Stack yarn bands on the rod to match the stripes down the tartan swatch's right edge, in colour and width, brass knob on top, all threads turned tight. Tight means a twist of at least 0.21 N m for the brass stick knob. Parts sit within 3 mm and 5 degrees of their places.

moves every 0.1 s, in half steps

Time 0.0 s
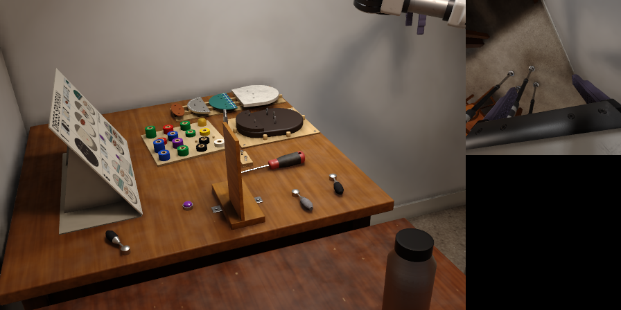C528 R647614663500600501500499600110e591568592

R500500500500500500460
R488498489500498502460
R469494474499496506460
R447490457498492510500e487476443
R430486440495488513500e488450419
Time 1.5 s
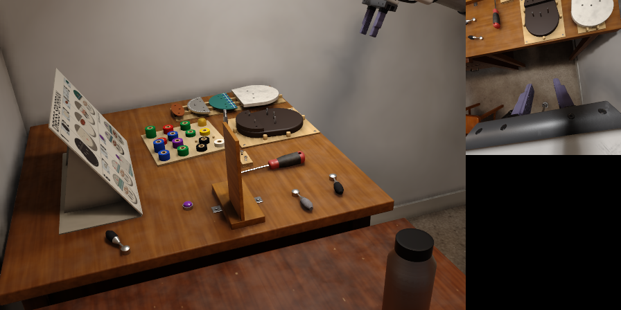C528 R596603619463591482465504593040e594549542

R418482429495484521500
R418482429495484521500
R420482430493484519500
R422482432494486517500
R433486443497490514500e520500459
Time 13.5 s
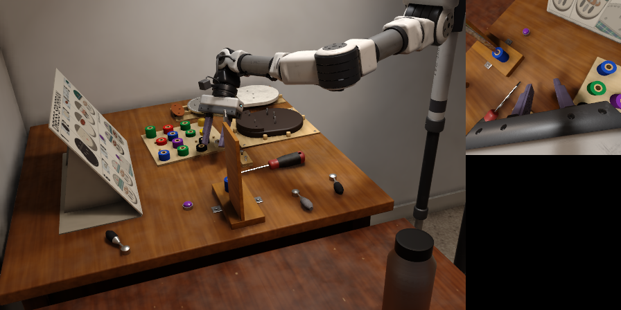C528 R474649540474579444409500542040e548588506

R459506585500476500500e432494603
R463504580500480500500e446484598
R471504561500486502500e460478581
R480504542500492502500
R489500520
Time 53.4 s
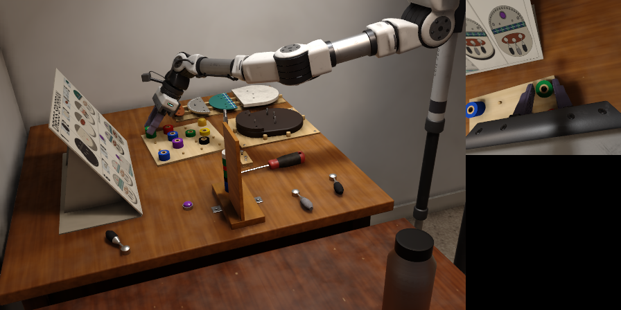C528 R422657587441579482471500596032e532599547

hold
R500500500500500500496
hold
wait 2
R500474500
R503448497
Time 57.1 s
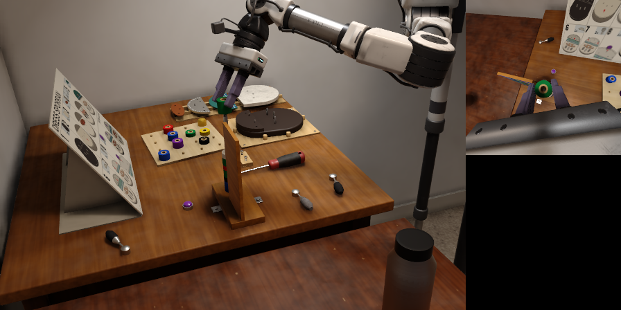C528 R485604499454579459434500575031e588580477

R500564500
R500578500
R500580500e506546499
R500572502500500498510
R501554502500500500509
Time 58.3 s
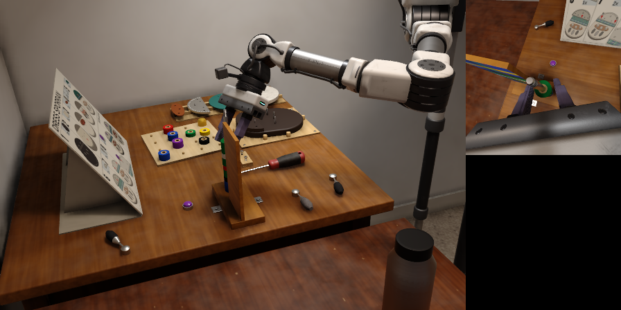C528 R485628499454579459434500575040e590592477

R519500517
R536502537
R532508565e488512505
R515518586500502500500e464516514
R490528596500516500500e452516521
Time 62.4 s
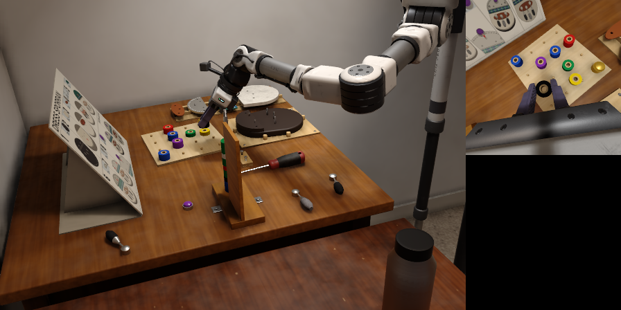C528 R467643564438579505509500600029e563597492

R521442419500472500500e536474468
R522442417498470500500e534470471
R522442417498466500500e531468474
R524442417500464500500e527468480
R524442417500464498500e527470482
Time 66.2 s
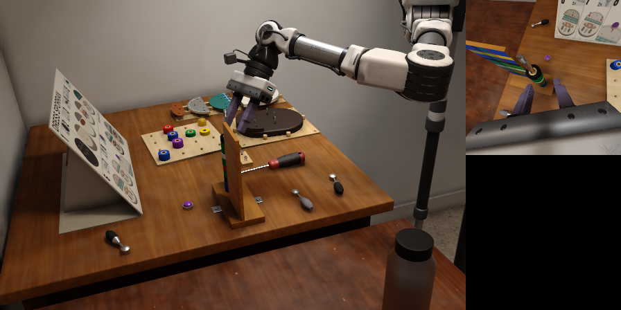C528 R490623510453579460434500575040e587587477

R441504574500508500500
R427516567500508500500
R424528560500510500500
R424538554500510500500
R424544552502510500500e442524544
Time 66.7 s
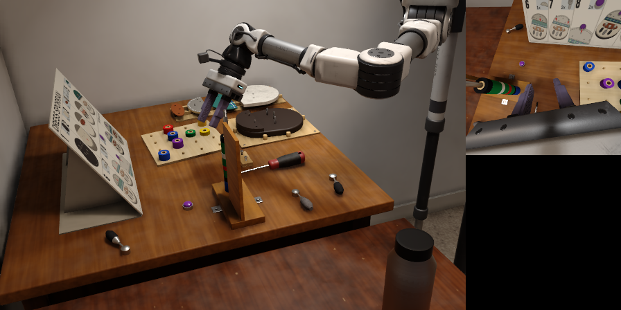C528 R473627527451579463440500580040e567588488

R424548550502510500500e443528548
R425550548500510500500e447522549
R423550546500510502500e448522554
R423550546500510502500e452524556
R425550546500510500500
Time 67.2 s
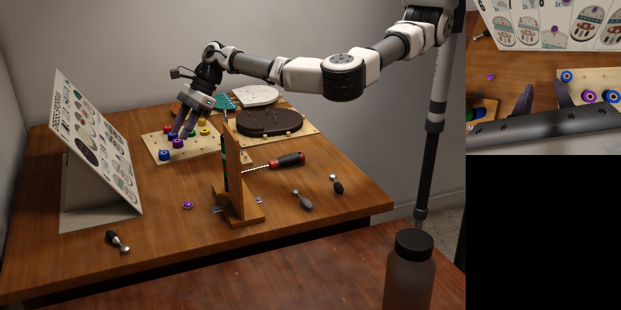C528 R450642541448579468448500585040e552594503

R430546543500508500500
R447538535502506500500
R464526522
R481512510500502502500
hold
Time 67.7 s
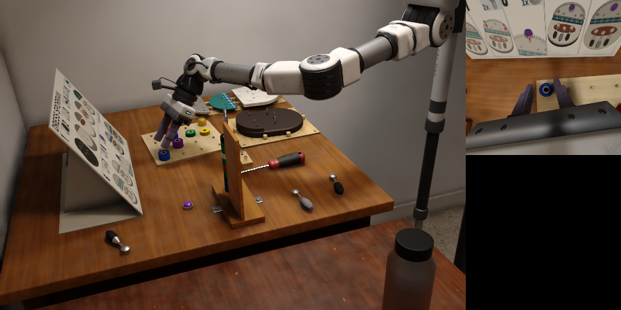C528 R438650549446579470452500588040e543597515

hold
hold
hold
R500520500
R500538500500500500496
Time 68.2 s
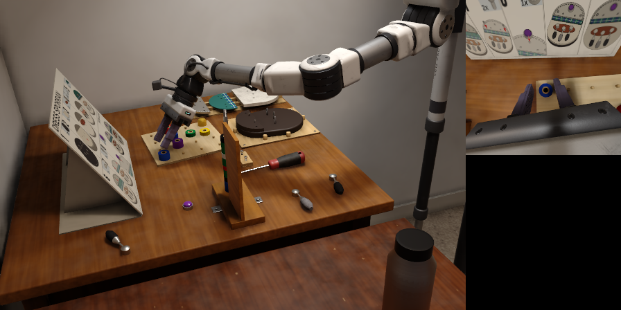C528 R438652549446579470452500588040e543598515

R500542500
R499536498
R500520500
R500506500500500500496
R500500500
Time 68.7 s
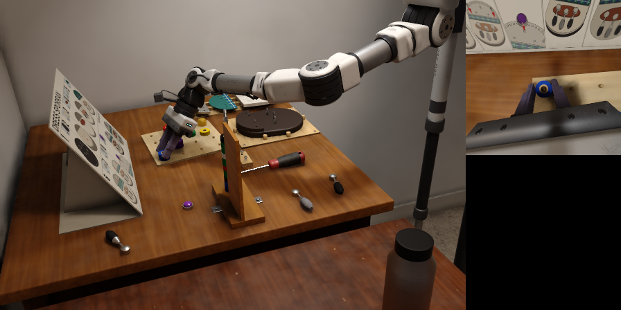C528 R437659549446579470452500588033e544601516

R500500500500500500496
hold
hold
R500474500
R503446497500500500496e503480488
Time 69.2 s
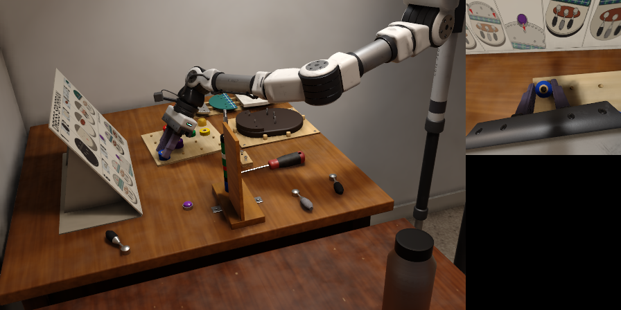C528 R437657549446579470452500588031e544600516

R516424483e511468472
R531414466500498500500e520462458
R545418451500494500500e536464443
R556430439500492498500e546468437
R560434436500492498500e550470438
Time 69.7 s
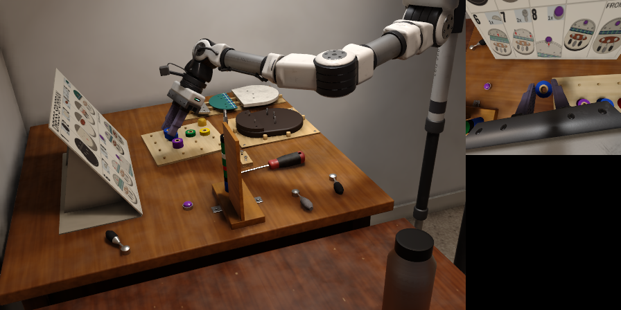C528 R447636539447579469449500586031e551591503

R560434436500490498500
R561434434500490500500
R561434434500490500500
R561434434500490500500
R560436436500488498500e555474460
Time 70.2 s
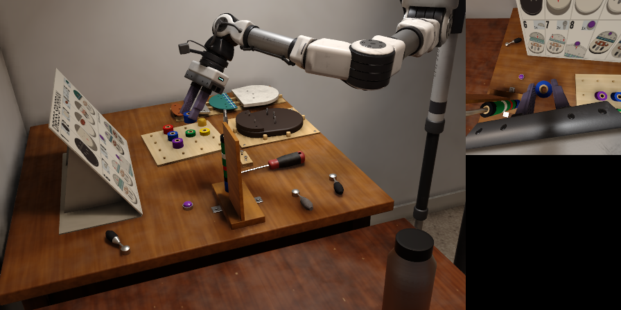C528 R464618522449579465442499581031e566582489

R560436436500490498500e553474465
R559436434498490500500e557470466
R561442432498490500500e561474467
R561452434500492500500e565480468
R550474446e555498474
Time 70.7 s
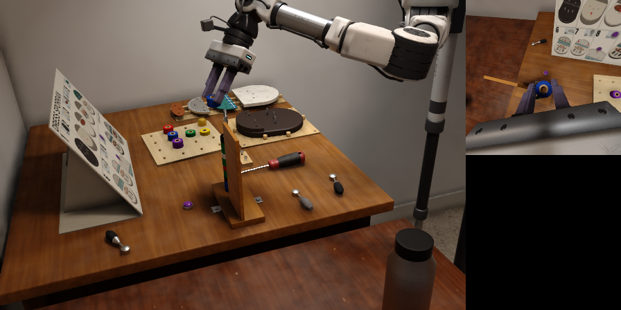C528 R481602504453579460435499576031e583576479

R536492459500498498500e543502482
R520500478e523502491
hold
hold
hold
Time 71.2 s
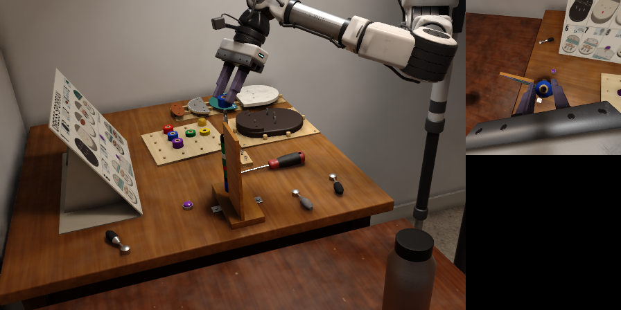C528 R486601499454579460434500575031e588576477

R498514500500498502500
R496526499
R496536499
R498544500
R500556500
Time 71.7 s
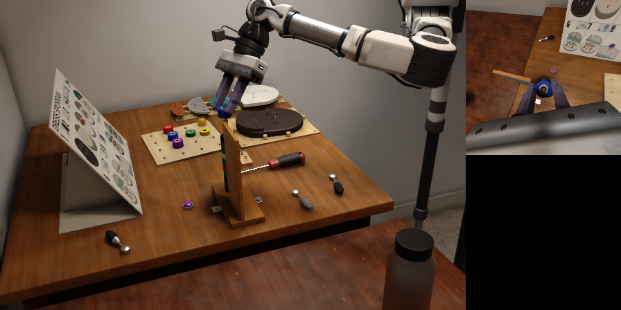C528 R485608498454579459433500575031e589580477

R500560500500500500510
R500550500500500500509
R502534500
R502516500e499516498
hold
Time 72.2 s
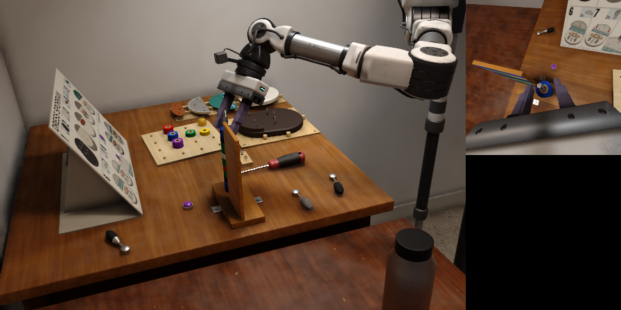C528 R485620498454579459433500575040e590586476

hold
R498498500
hold
hold
hold
R519500517
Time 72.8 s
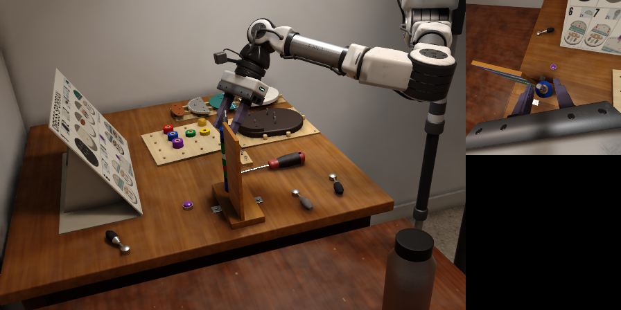C528 R485620498454579459433500575040e589586476

R535502535
R535508560
R524518580
R499528590500504500500e447516522
R478534591500508500500
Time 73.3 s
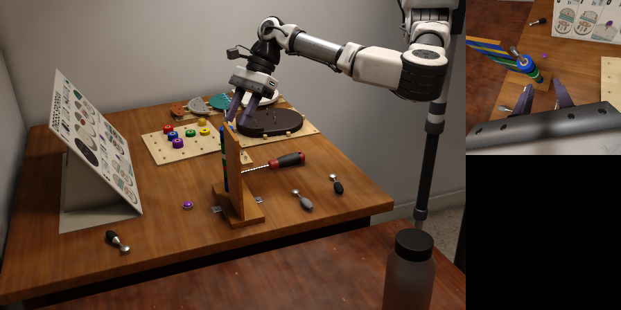C528 R492622513453579459434499575040e585587478

R468536591500510500500
R467536589500512500500
R466534591500514500500e435518540
R466536591500516500500e438522543
R466534591500516500500e439518547
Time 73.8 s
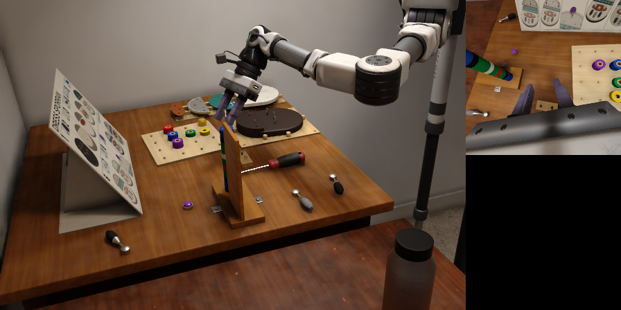C528 R482633541449579465444500583040e566592489

R466534591500516500500e443514548
R468536591500516500500e444516553
R466534591500516500500e448516554
R466534591500516500500e452518554
R466534591502516500500
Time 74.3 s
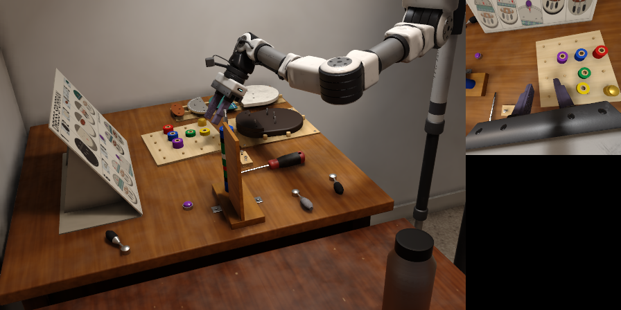C528 R472642566444579473456500590040e551596503

R469536589502514500500
R470532583500512500500
R476524566
R484516543500504500500
R493508521
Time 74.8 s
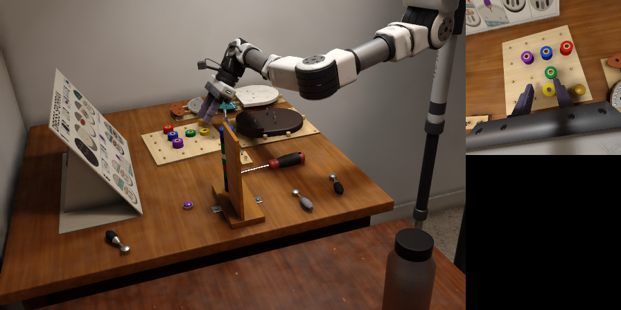C528 R465650585443579478465500594040e541598518

R499502506
hold
R500500500
R500504500e502510500
R500522500
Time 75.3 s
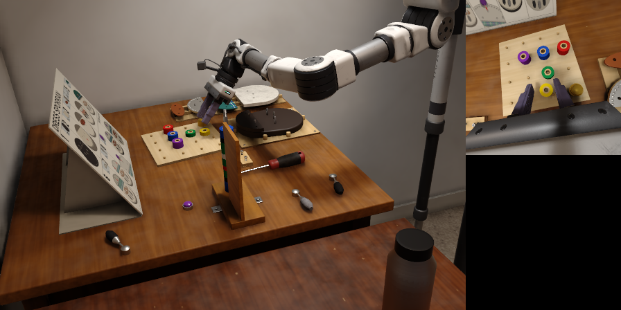C528 R465651586442579478465500594040e541599519

R500540500502498500496
R500546502
R500540502
R500526502
hold
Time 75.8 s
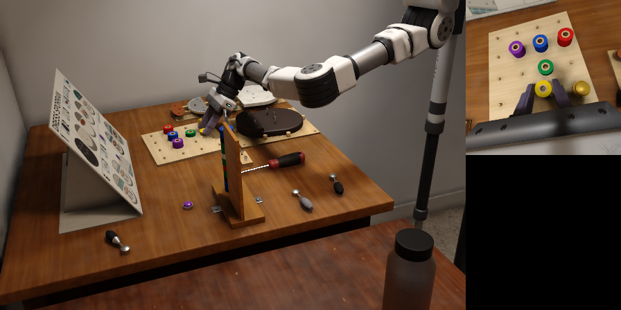C528 R464661586442579478464499593036e542604520

R500500498500500500496
hold
R500500500500500500496
hold
R500500500500500500496
hold
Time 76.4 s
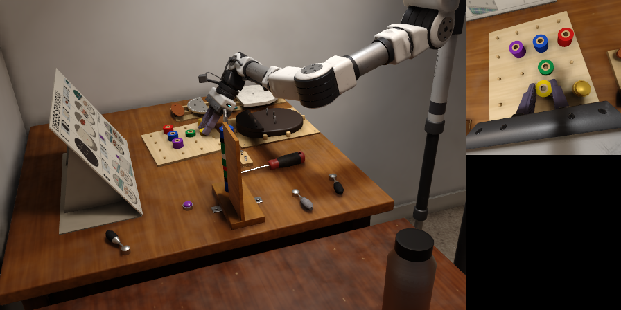C528 R464661586442579478464499593029e542604520

hold
R500476500
R501450496
R505430479e505470479
R510422459500498500500e515468462
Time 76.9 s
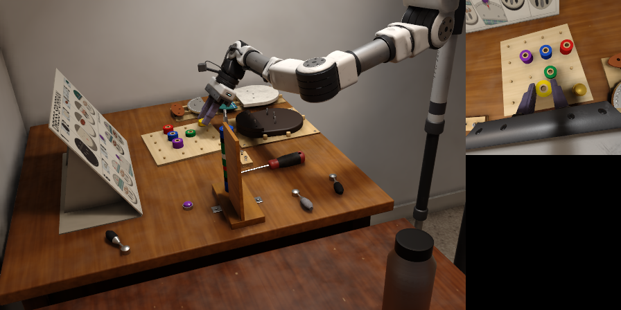C528 R465649583442579478464499593029e542600517

R513428435500494500500e524468452
R517442420500492500500e534470442
R521450412500490500500e541476440
R521450410499488498500e542478444
R519450412499488498500
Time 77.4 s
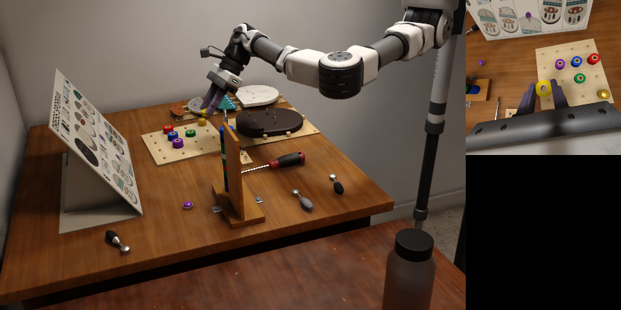C528 R471633561445579473456500590029e552592502

R519450412500488500500
R521448410500488500500
R521448412500486500500e545478459
R519448412498486500500e547478460
R521452412498488500500e546480462
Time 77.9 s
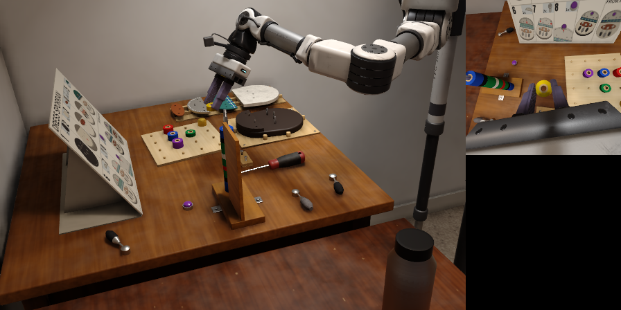C528 R476619536448579467446500584029e565586490

R521450412500488500500
R521450412500488500500
R519448412500488500500
R519450412500488500500e547480476
R521458412498490500500e546486478
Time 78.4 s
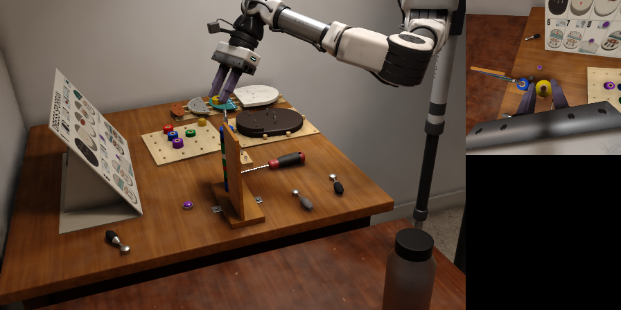C528 R482606512452579461437500578029e579579481

R521468412498492500500e548490479
R515482429500494500500e539498483
R510496451500496500500
R504502474
hold
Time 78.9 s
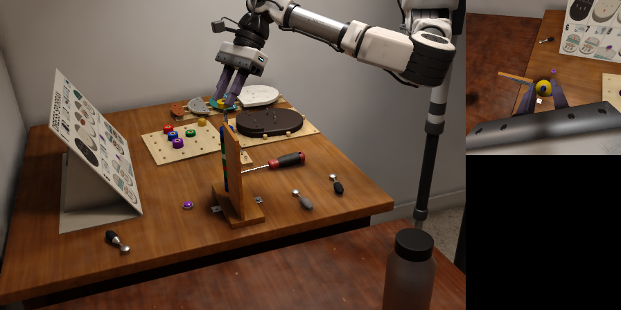C528 R485603498454579459434500575029e588579477

hold
hold
R502514500
R501528502
R500542502502500500500
R500552500502500500511
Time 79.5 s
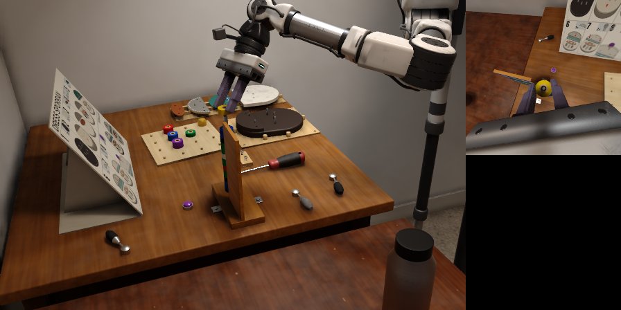C528 R486608499454579459434500575029e589581477

R500548500
R501536502
R500518500
R500506500
hold
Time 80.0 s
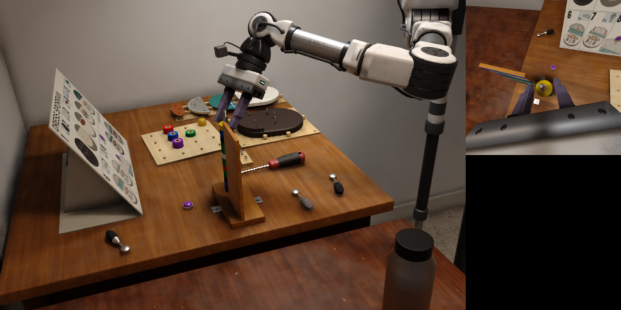C528 R486616499454579460434500575040e590585476

hold
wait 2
R519500517
R534502537
R526510564
R503522583
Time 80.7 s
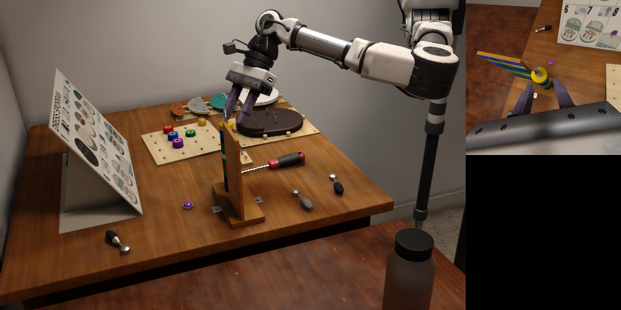C528 R490617507453579460434499575040e589585476

R473534588500504500500
R449538585500508500500
R439538582500512500500e422516543
R439538582500514500500e430520543
R442540581500516500500e433522548
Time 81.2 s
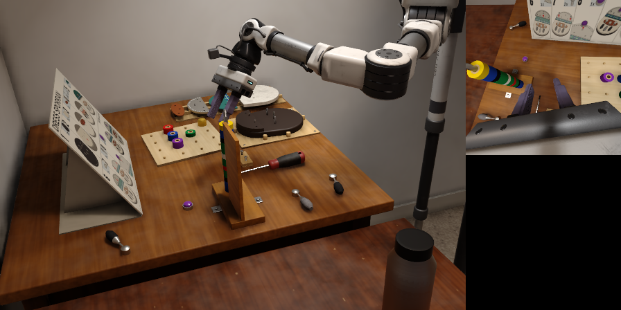C528 R478627530451579463440500580040e570588486

R440540580500516500500
R439538582500516500500
R439536582500516500500
R439538582500518500500
R439538582502518500500e451522558
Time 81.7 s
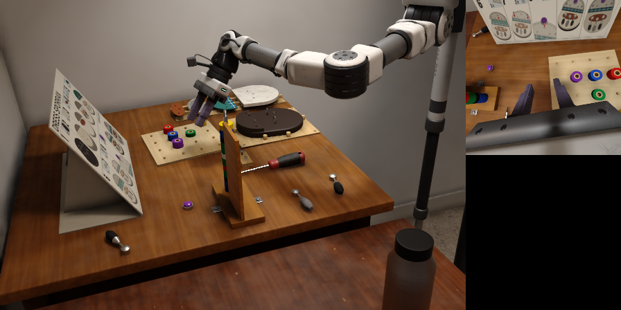C528 R461637552446579471453501588040e553592501

R439538582502516500500
R440538580500514502500
R440536580500514502500
R445534577502512500500
R455528561502508500500
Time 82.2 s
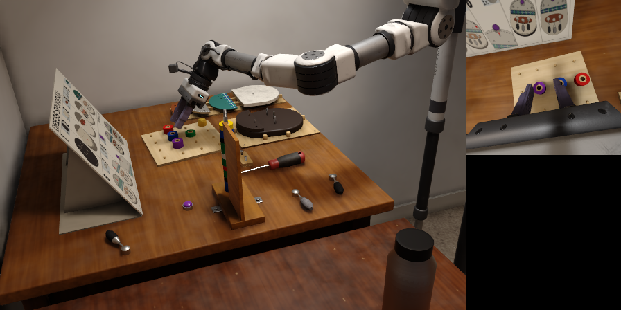C528 R445648574443579478465500594040e540596520

R469520542
R485508519500502502500
hold
hold
hold
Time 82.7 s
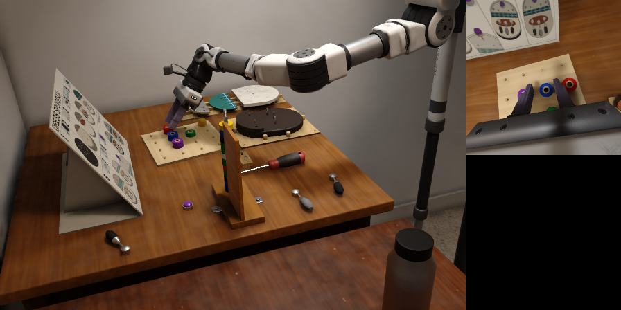C528 R441650580442579479467500594040e537597526

hold
R498520500
R498538501500502498496e503524505
R500542502
R500534500502500500500
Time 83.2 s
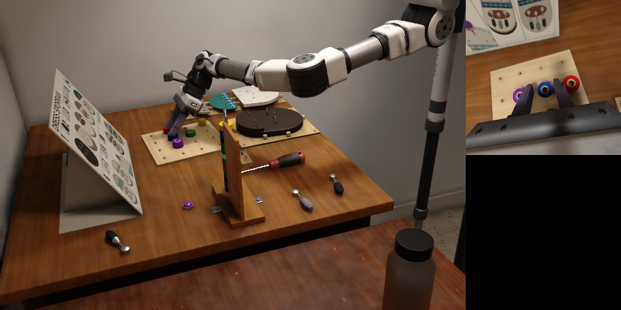C528 R440656580442579480468500595040e538601527

R500520500
hold
R500500500500500500496
hold
R500500500500500500496
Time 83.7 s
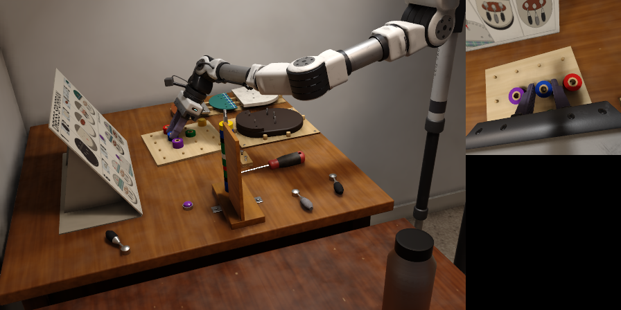C528 R440659580442579481468500595032e538602527

hold
hold
R500474500
R503448497
R511428478
